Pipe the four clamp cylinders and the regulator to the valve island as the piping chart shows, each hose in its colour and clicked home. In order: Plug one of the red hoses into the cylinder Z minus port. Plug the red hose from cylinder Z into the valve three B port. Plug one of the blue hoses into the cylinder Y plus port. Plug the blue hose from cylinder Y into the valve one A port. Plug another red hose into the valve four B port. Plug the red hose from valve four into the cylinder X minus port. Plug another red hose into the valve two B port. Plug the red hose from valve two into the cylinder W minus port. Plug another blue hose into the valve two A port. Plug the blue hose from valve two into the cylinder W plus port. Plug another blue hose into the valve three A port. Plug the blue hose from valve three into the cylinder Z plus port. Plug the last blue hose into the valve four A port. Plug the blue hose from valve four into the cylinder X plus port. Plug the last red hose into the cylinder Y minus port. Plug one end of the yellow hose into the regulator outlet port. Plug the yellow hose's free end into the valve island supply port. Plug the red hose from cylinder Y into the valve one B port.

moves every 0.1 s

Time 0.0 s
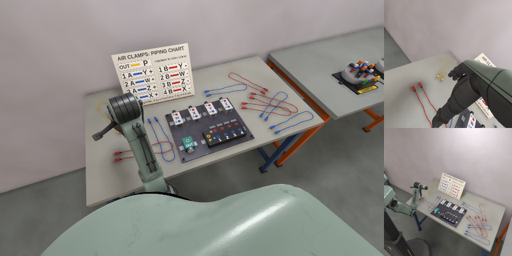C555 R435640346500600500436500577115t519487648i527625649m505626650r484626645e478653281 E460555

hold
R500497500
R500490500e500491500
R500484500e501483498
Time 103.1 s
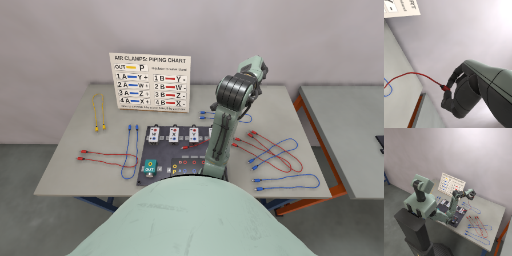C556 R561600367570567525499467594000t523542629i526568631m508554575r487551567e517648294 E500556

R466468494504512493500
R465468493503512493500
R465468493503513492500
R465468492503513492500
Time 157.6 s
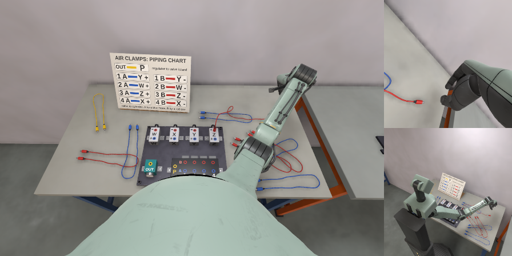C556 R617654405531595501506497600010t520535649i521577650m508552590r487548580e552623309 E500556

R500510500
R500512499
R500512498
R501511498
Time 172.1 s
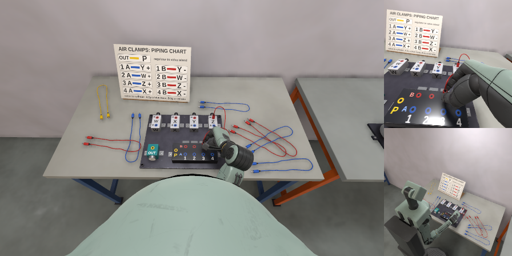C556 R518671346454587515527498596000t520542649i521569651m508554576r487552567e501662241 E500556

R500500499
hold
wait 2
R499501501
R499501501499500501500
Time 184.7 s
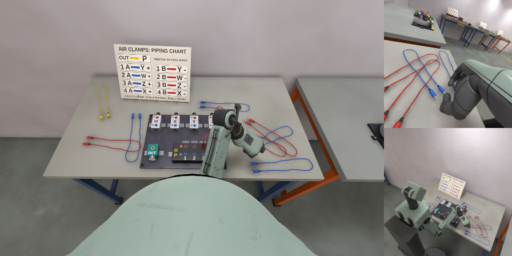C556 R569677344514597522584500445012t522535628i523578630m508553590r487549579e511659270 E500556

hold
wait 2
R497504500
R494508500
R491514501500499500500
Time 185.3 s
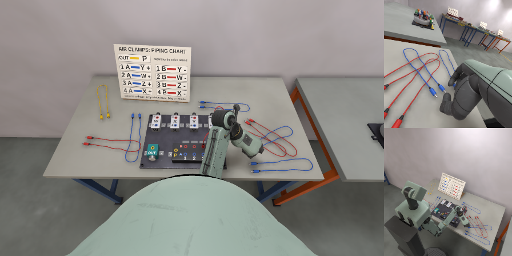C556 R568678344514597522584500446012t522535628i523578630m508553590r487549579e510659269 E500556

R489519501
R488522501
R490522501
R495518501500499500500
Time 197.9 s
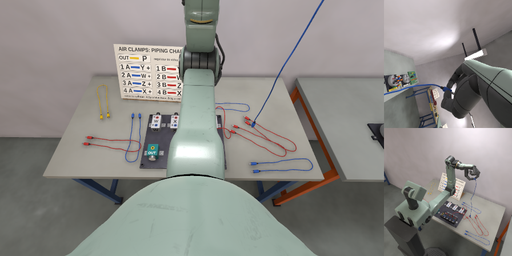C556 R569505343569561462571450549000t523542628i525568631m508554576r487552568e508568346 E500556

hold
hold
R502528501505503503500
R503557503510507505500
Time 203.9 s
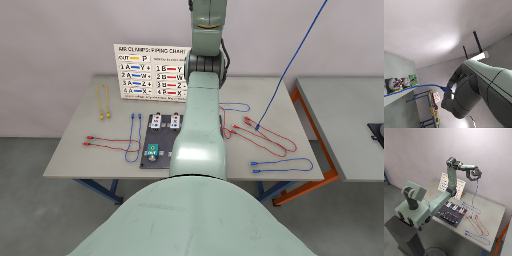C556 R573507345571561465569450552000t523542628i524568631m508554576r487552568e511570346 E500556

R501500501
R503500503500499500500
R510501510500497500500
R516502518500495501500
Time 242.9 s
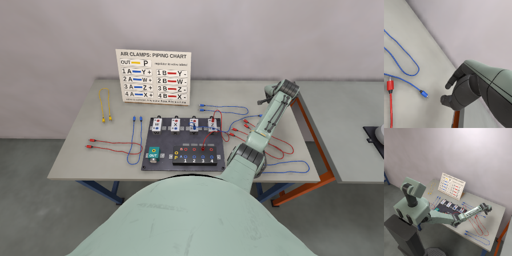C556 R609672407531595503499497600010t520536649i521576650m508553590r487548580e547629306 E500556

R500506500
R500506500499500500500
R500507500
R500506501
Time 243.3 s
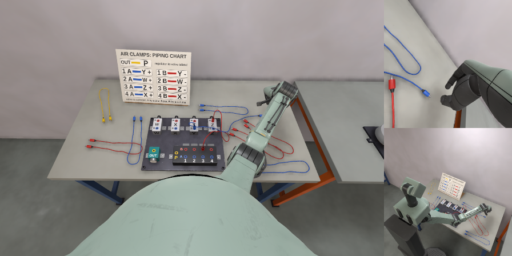C556 R609675407531595502499498600010t520536649i521576650m508553590r487548580e547629306 E500556

R499506500
R499505500
hold
hold
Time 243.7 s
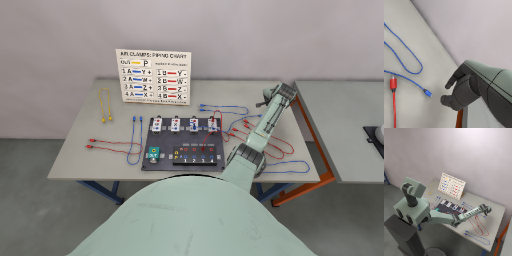C556 R609677407531595502499498600010t520536649i521576650m508553590r487548580e547629306 E500556

hold
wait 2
R499503500500500498500
R497506500500500494500
R494510499500500488500
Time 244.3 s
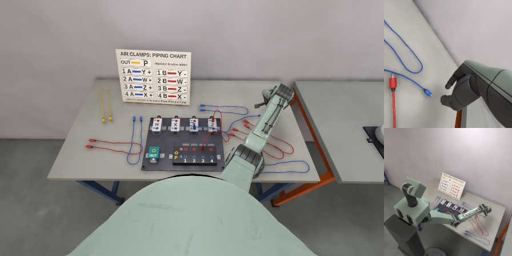C556 R608678407535594502499498600010t520536649i521576650m508553590r487548580e545631305 E500556

R492514499500500483500
R490518500500501478500
R490521500501501476500
R490520500500501477500
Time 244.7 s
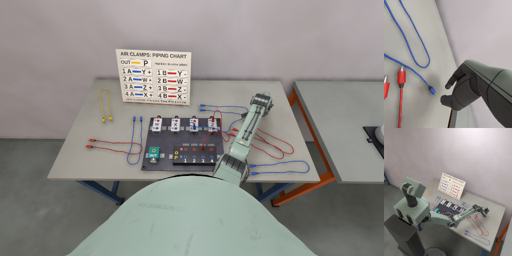C556 R606685407561579502500498600010t520536649i521576650m508553590r487548580e534640300 E500556

R492518500500501480500
R493517500500500482500
R495518500500500484500
R496517501501500487500
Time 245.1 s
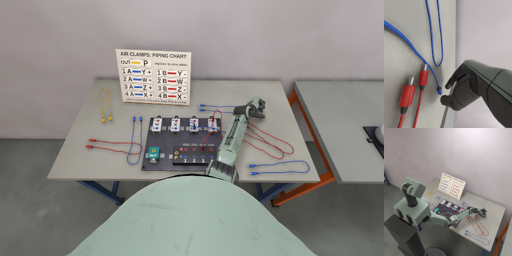C556 R604692407581559501500498600010t520536649i521576650m508553590r487548580e527644298 E500556

R497515500500500491500
R498511500500500495500
R499507500500500497500
R499505500500500498500
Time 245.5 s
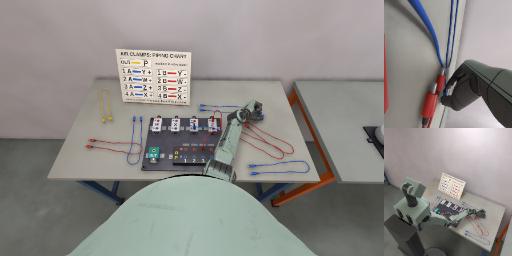C556 R603696407586551501500497600010t519536649i521576650m508553590r487548580e525644299 E500556

hold
Ri500501501
hold
Rt502500500
Rt501503500i500499500
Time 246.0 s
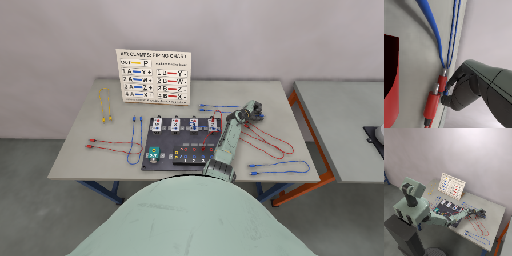C556 R603696407587550502500497600009t518536649i521576650m508553590r487548580e525644299 E500556

Rt501505500i500495500
Ri501495500
Rt501505500i501494500
Rt501505500i501493500
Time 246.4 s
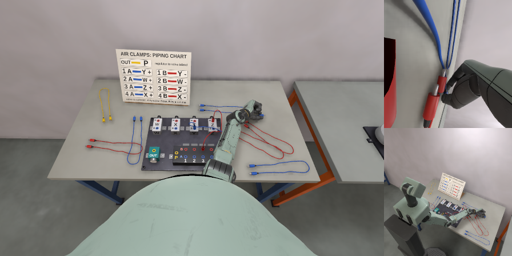C556 R603696408587550502500497600003t519541649i521574651m508553590r487548580e525644299 E500556

Rt501505500i501493500
Rt500505500i501491499
Rt501505498i502490497m500500499r500500499
Rt502513495i503483493m500500496r500500496
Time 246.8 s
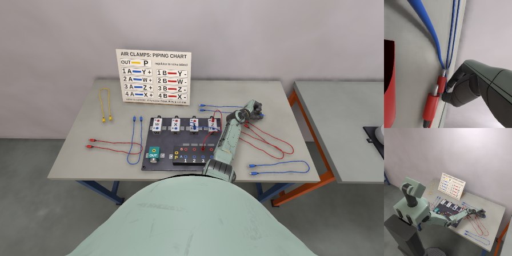C556 R603696408587550502500497600000t519543649i521571652m508553589r487548580e525644299 E500556

Rt503520492i505476490
R501504498499500501500m500500496r500500496
Ri504477491m500500496r500500497
R499505498m500500496r500500497
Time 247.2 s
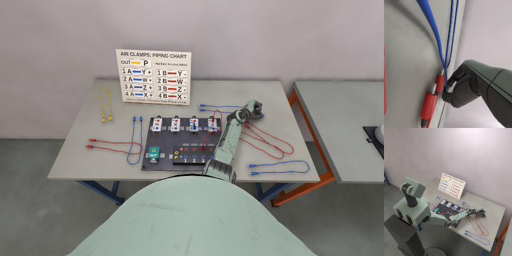C556 R603695408587550502499496600000t519545648i523571651m508553584r487549575e525644299 E500556

R499501498t503517494m500500496r500500497
R500494498m500500496r500501497
R501484499t504516494i503478492m500500496r500501497
R500480500t503511497i501485495m500500497r500501497
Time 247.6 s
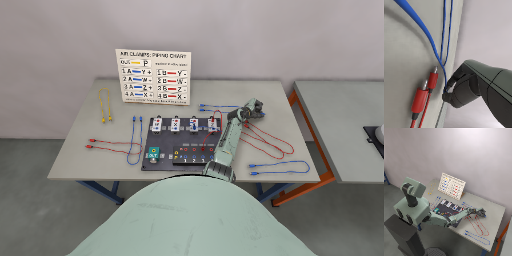C556 R603691407586550502499497600000t519544648i523570651m508553579r487550571e525645297 E500556

R500484500t503507498i501488496m500500497r500501497
R500490500m500501497
Rt502509498i501489497r500501498
R500499500r500502499
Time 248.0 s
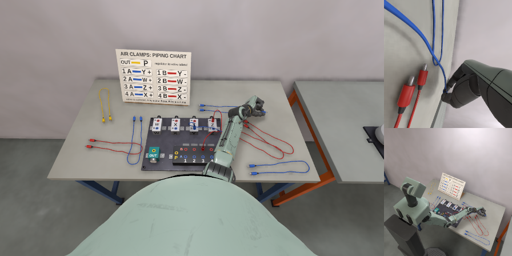C556 R603688407586551502500497600001t520542649i521570651m508554575r487551568e524645296 E500556

hold
hold
hold
R499496500500501501500
R498491499500501502500t501511496i502488496
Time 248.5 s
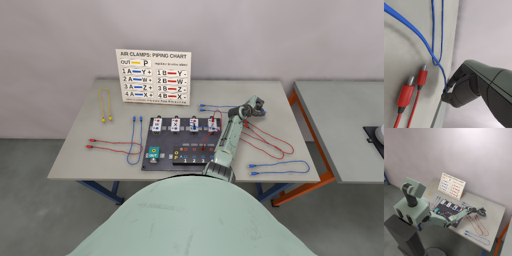C556 R603687407586551501500497600001t520542649i521570651m508554575r487552568e524645297 E500556

R496485497500502504500
R494480495500504506500
R492472495500504507500t500512496i502488496
R490468494500505509500t501515496i503486495
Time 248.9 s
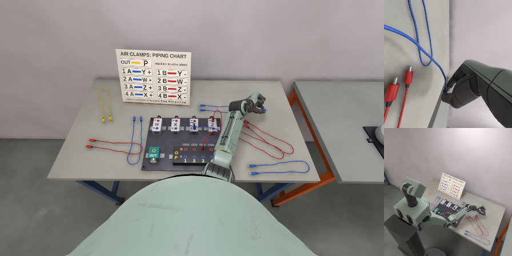C556 R600678405581558498505497600001t520542648i521569651m508554575r487552568e524646296 E500556

R490465492500506510500t501517495i503483494
R490463492500506510500t502519494i503481493
R489464492500506510500t502521493i503479492
R488466490500507511500t502523491i504477490
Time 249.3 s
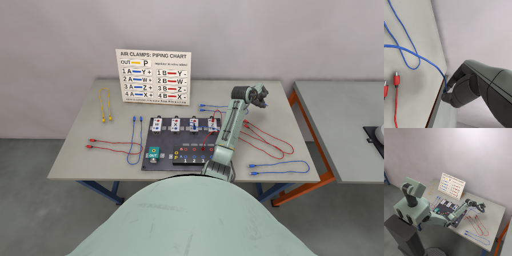C556 R595663401571570492513498599000t520543649i522569651m508554575r487552568e524644298 E500556

R485471488501507511500
R482476486501506511500
R479482483501506511500
R476487481501506511500
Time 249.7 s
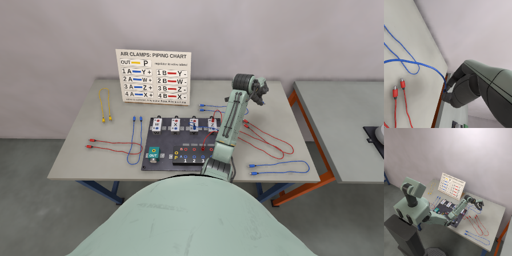C556 R586652395558581488522498598000t520543648i523570651m508554575r487552568e524643300 E500556

R473492479502506512500
R472494478502506512500
R472495477502505512500
R472495477502505512500
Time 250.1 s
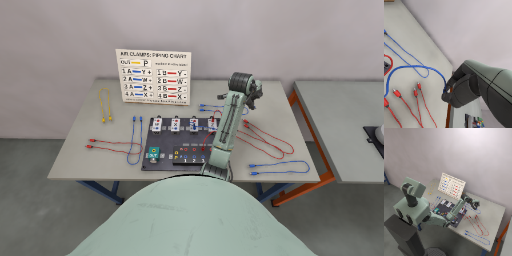C556 R575650386544589488528499596000t520543648i523570651m508554575r487552568e521646296 E500556

R472496477502506512500
R471496478502505512500
R471497477503503512500
R472498477503502513500
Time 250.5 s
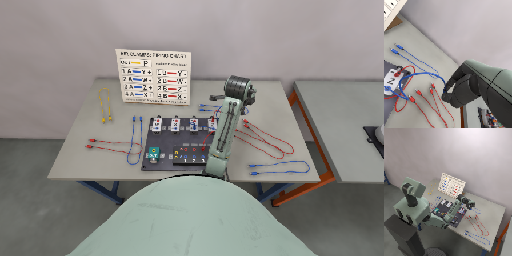C556 R559648375525596491534499594000t520543648i523570651m508554575r487552568e519650290 E500556

R472499476503501513500
R472500476503499513500
R472501477503497513500
R472502477503495514500
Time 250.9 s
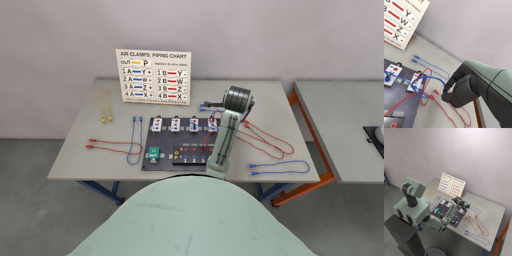C556 R546648365507600497532500595000t520543648i523570651m508554575r487552568e517654282 E500556

R472503477502495514500
R472503477502495514500
R472503477502495514500
R472504477502495514500
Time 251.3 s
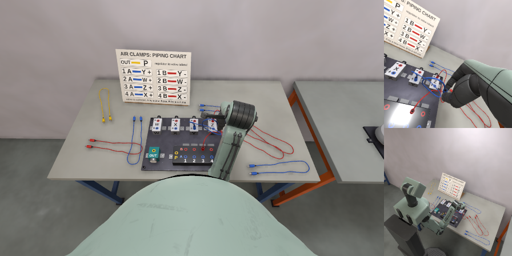C556 R532649355487599501524502597000t520543648i523570651m508554575r487552568e515657272 E500556

R473505478502494514500
R473507479501493514500
R474512480500492514500
R476516481500491513500
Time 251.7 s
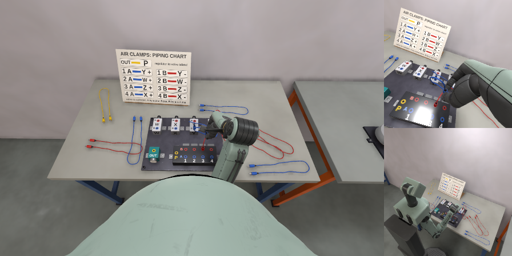C556 R519652345467595501512503599000t520543648i523570651m508554575r487552568e512660261 E500556

R478520484500490512500
R479523487500490510500
R481524490500491508500
R483523492499493506500t503519493i503479492
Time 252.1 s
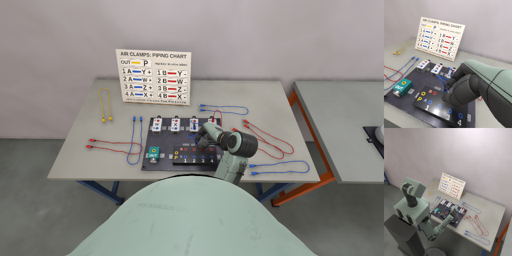C556 R509661339454589495497504600000t520543648i523570651m508554575r487552568e507662251 E500556

R486519495499496504500t503517495i502482494
R489516497500498502500t502515495i501484494
R493511499t501510497i500488496r500500499
R496506500
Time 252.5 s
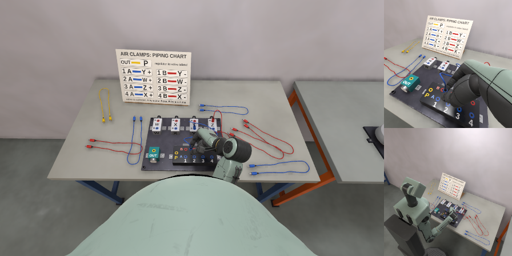C556 R504668337451587493492504600000t520543648i521570651m508554575r487552567e504662246 E500556

Ri502489497
R500501500
hold
hold
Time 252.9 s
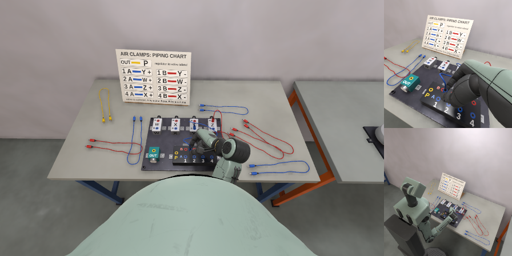C556 R503669337451587493492504600000t520543648i522570651m508554575r487552567e504662245 E500556

hold
R497503499501500500500
R494506499502500501500
R490511498504500502500
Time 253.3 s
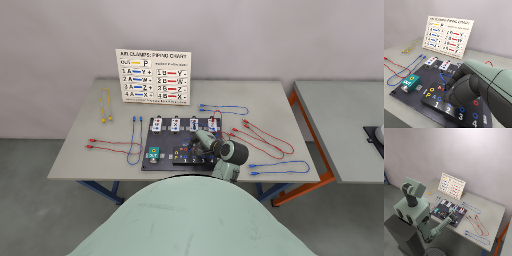C556 R502670337450587494492503600000t520543648i522570651m508554575r487552567e503662243 E500556

R488515497505500503500
R489516497504500503500i502488496r500500501
R493514498t501509497i502489496
R497510499501500501500
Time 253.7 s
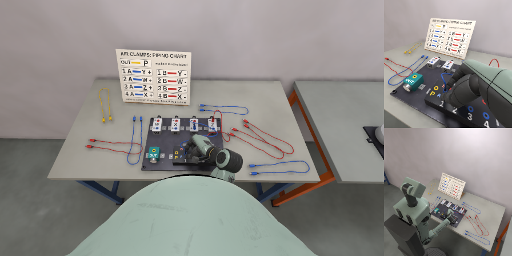C556 R498677336448585498492497600000t521543648i522570651m508554575r487552567e499662236 E500556

R499506500501500500500i501489497
R500503500i501490497
hold
hold
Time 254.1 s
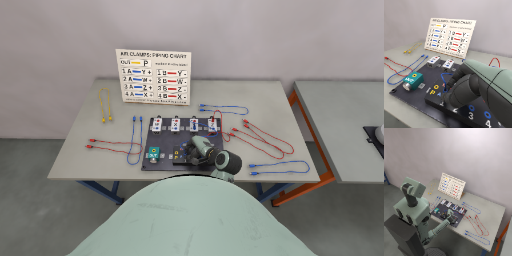C556 R497679336448585499492496600000t521542648i522570651m508554575r487552568e498662234 E500556

hold
hold
R500500501500500499500
R500501501500500498500
R500502501
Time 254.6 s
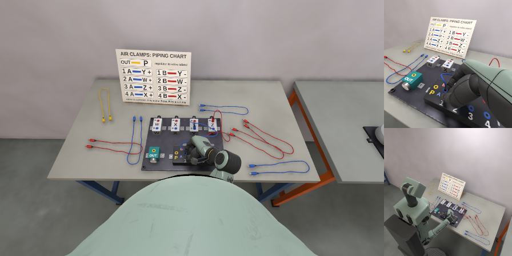C556 R497679337449586499492496600000t521542648i522570651m508554575r487552568e498662234 E500556

R500503500
R500503500
R500502500
R500503500t499510497
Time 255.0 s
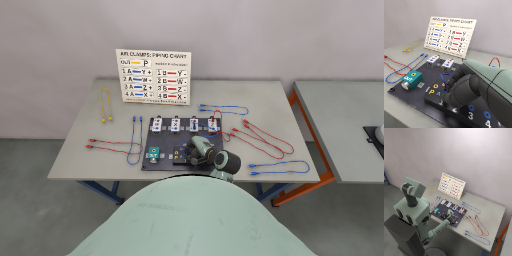C556 R497680337449586499492496600000t521542648i522570651m508554575r487552568e498662234 E500556

Rt499512496i502488496
Rt499514496i502486495
Rt500516495i503484494
Rt500518494i503482493
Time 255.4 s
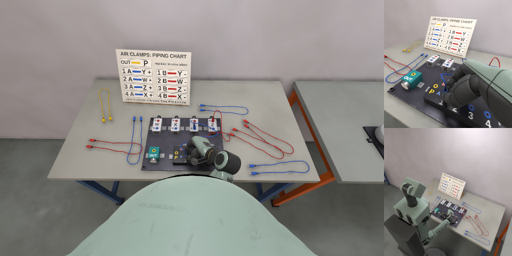C556 R497680337449586499492496600000t520543648i522569650m508554575r487552568e498662234 E500556

Rt500520493i503480493
Ri503479492
Rt501521493
hold
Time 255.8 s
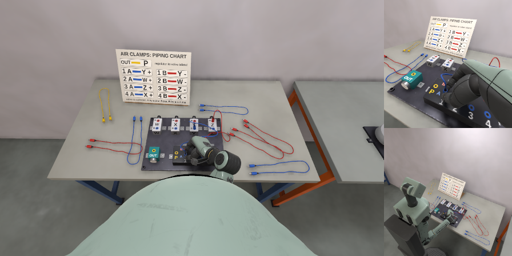C556 R497680337449586499492496600000t520543648i521569650m508554575r487552568e498662234 E500556

R499502500
R499503500
R499504500
R499505500
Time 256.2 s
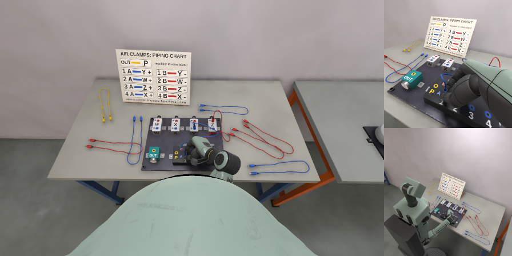C556 R497680337449586499492496600000t520543648i521569651m508554575r487552568e498662234 E500556

R499505500
R499505500
hold
hold
hold
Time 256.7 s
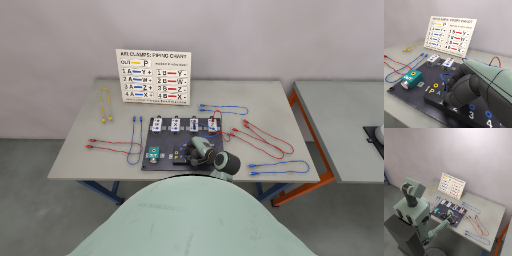C556 R497681337449586499492496600000t520543648i521569650m508554575r487552568e498661234 E500556

R500501500t500510497i502489497
R500500500t499500500i500499500
R499500501t500499500i500501500
hold
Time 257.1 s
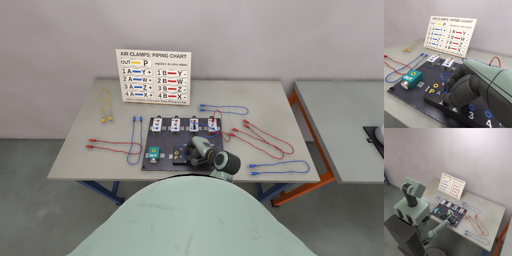C556 R497681337449586499492496600002t520541649i521571651m508554575r487552568e498662234 E500556

R499499500t501500500i500501500
R499498500t501499500i500501500
R499498500t500497499i499503499
R499499500
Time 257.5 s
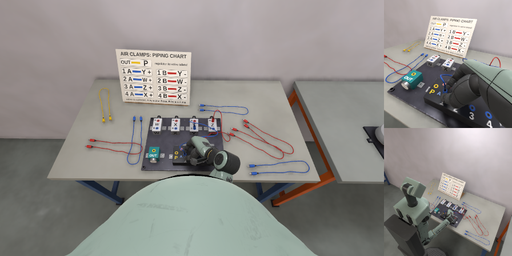C556 R497680337449586499492496600003t521540649i521572651m508554575r487552568e498661234 E500556

R499499500t500498500i500502500
Rt500500501i500501500m500499506r500498505
Rt499500501m500499505r500497508
Ri500499500m500499509r500497508
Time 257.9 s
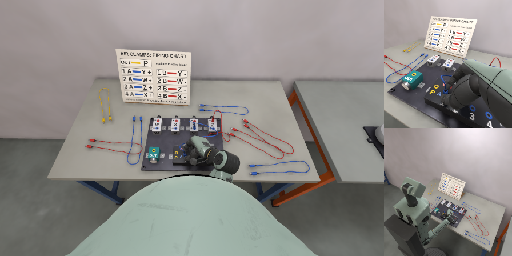C556 R497680337449586499492496600006t520538649i521575650m508553579r487550572e498661234 E500556

Rt499502500i500498500m499500510r500498508
R499500500t500506500i501495500
R498500500i501494500
Rt500506500i500495500
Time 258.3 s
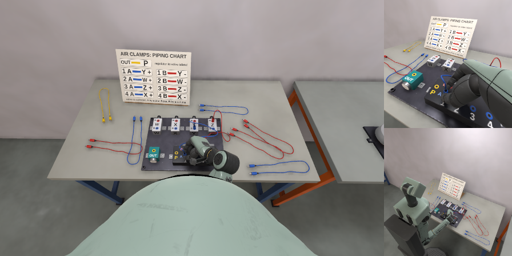C556 R496680337449586499492496600002t519541649i522572651m507553589r487548580e498661233 E500556

Rt501507498i501493498
Rt502520492i503481492m501500497r500500497
Rt504532486i506469485m501500496r500500496
Rt504535484i506467484
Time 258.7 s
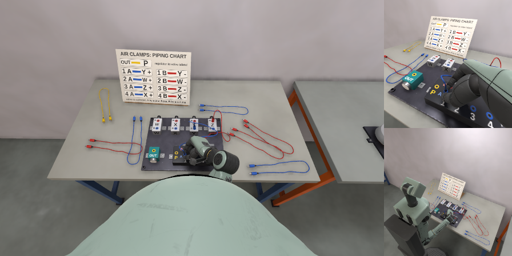C556 R496680337449586499492496600000t519543649i521570650m508553587r487548577e498661233 E500556

R501500500m500500496r500500496
R501501500i506467484m500500496
R501502500m500500496r500500497
R501504500m500500496r500501497
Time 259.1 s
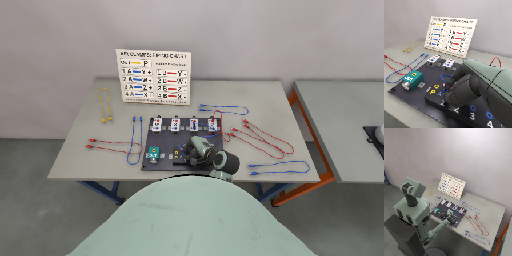C556 R497680337449586499492496600000t519544648i523570650m508553582r487548573e498661234 E500556

R501506500
R501507500m500500496r500501497
R500509501499501499500
R500510501t504533485m500501497r500501497
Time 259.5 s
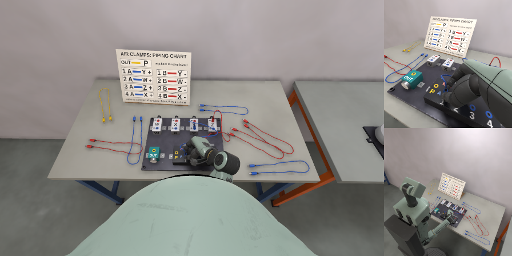C556 R497681337449586500493496600000t520544648i523570650m508553578r487549570e498661234 E500556

hold
R499508500
Rt504534485r499502499
hold
hold
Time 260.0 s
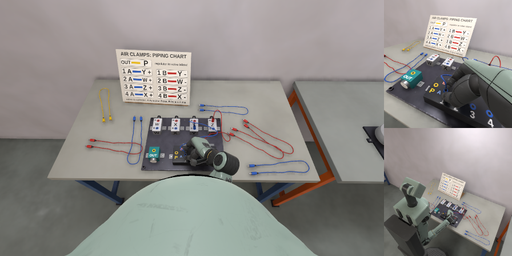C556 R497682337449586500493496600000t520544648i523570650m508554576r486552567e498661233 E500556

R500502501t502518494i502482494r500499500
R500499501t500500499i500499500
R500498501t500499500i500501500
hold
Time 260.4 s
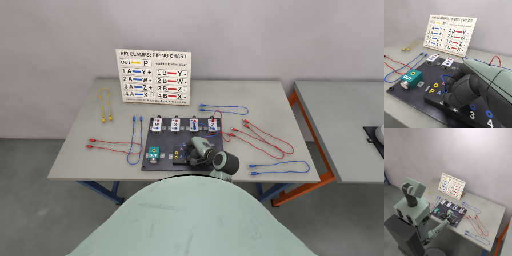C556 R497681337449586499493497600002t520541649i523571651m508554576r486551567e498661233 E500556

R501497500t501501500i500501500
R503495500t501501500i500501500
R505490500t501496499i500505499m500500501r501500501
R507483501t500493499i498508499m500499506r501498506
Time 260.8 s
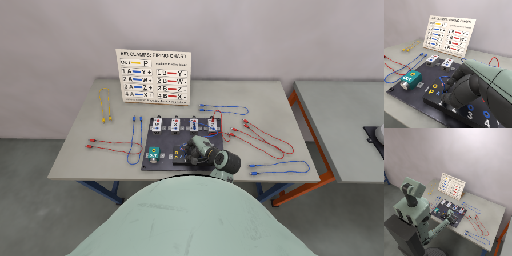C556 R498679337450586499493497600003t520541649i523573650m508554576r486551568e499662234 E500556

R510475501t499494500i498506500m500500507r501497508
R512469501i498502500m500500507r500498509
R512469501m500499507r500500506
R510471501r500501504
